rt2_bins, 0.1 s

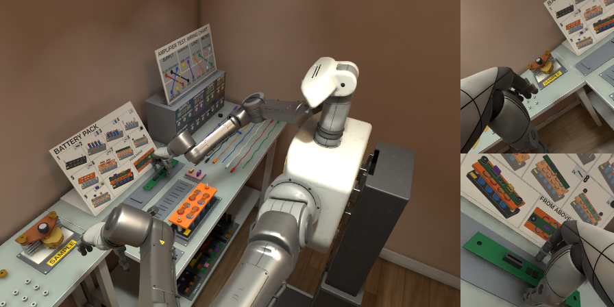R 712 -130 22, 3 0 -100, 100 -5 3, 31, tips 13 17 134, 16 82 135, 7 47 80, -11 43 71. L 464 401 247, 0 0 -100, -100 0 0, 104, tips 9 10 133, 25 -112 135, 7 -113 135, -11 -113 131. Base. Camera -19 739 1013, 33 -71 -62, -89 -46 5

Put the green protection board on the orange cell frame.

0 128 128 126 128 128 128 182 128 128 128 129 127 128 128 128 128 128 128 128 128 128 128 128 128 128 0 128 128 128 128 128 128 128 128 128 128 128 128 128 128 128
